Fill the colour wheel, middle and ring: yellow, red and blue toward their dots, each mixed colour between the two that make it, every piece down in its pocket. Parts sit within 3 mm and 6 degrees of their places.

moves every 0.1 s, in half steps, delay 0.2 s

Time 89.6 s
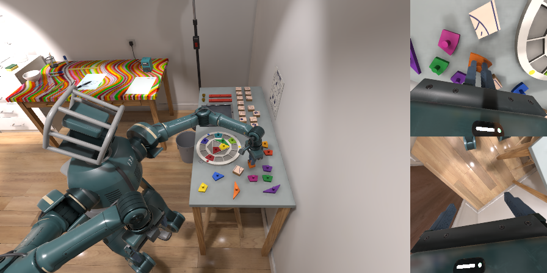C544 R450673313500600500553500585110e384632279 L552730436501600500463500593012e488679476

L470496514502444500500
L470500514502444498500
L470500514502444498500
L470500514502444498500
L470502514502444498500
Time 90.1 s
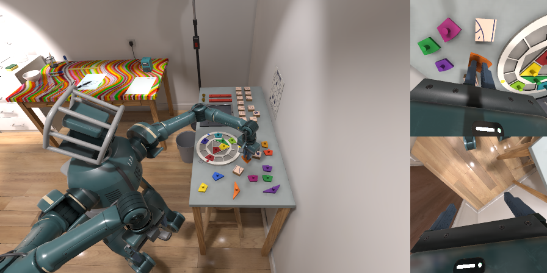C544 R450673313500600500553500585110e385632279 L545726439502600503427500568012e484679482

L470502514501442496500
L470500514501442496500
L470500516501444496500
L470500516499444496500
L468500515499442496500
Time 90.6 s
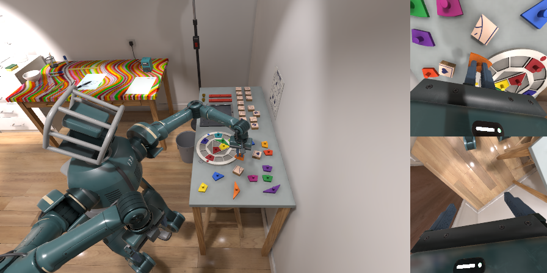C544 R450673313500600500553500585110e385632279 L536726443504600506402502520012e478679488

L470500514501444496500
L470500514501444496500
L470500514499442494500
L470502514499444494500
L474514514499450496500
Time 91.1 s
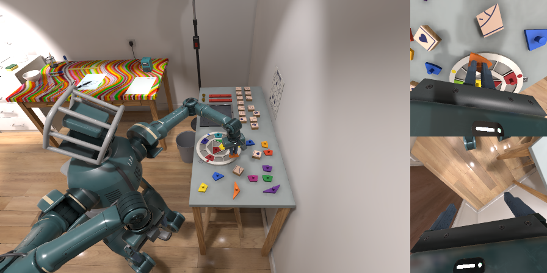C544 R450674313500600500553500585110e385632279 L527726448505600509408508461012e470678495

L479526511499460496500
L487530506499476496500
L494528501
L500518500
hold
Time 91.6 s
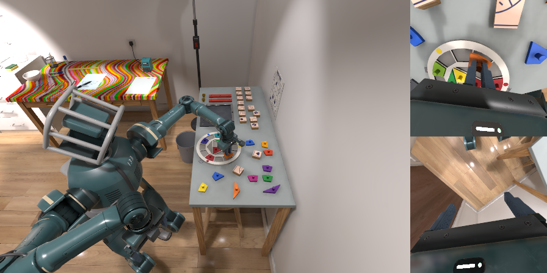C544 R450673313500600500553500585110e384632279 L521731450506599510428511431012e466678499

hold
hold
L498504500
L494508503
L496508503
L498508500
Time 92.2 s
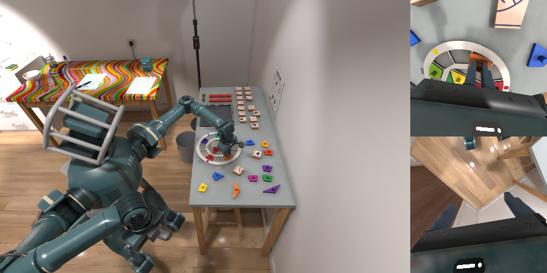C544 R450673313500600500553500585110e384632279 L521733450506599510428511432012e466678499

L497506496
L497504496
L500504498495500505500
L500506500487500508500
L502508502485500508500
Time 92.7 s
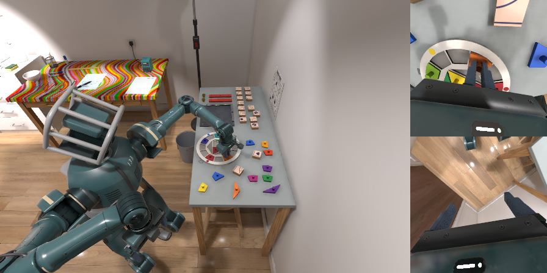C544 R450673313500600500553500585110e384632279 L520735450506599509428511432012e465678499

L503508504489500506500
L500506502494500503500
hold
hold
L500502500500500500516
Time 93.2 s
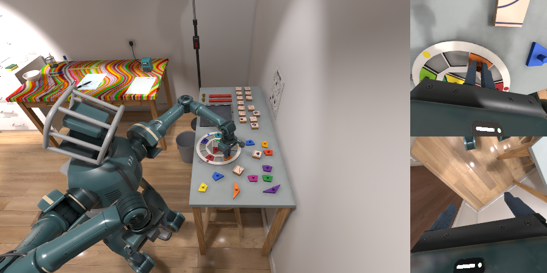C544 R450673313500600500553500585110e384632279 L520737451500600500428500431012e464678500

hold
hold
hold
L500496500
L500476500
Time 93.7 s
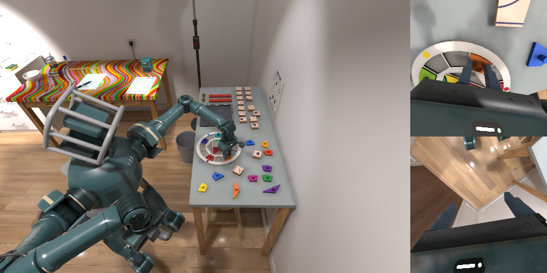C544 R450674313500600500553500585110e384632279 L520737451500600500428500431028e464678500

L498456498
L492458487
L486474472500498502500
L474488447500496502500
L463496426500496500500
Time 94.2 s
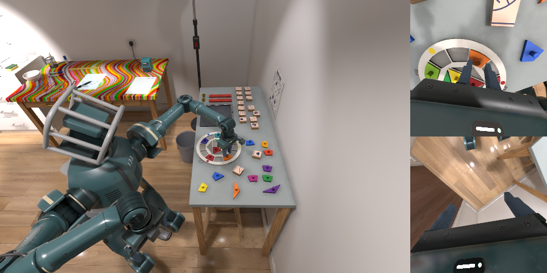C544 R450673313500600500553500585110e384632279 L519729449500600500428500431028e465677499

L460500417500496500500
L460502419500494500500
Re500500500 L463504424500494500500e538500470
L466510434500496500500
L480516456
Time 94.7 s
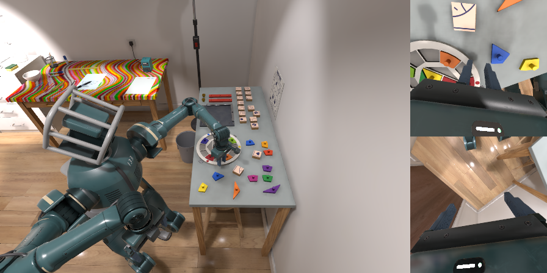C544 R450674313500600500553500585110e385632279 L509729428500600500431500428028e474679492

L489524481
L497516494
hold
hold
L500514500
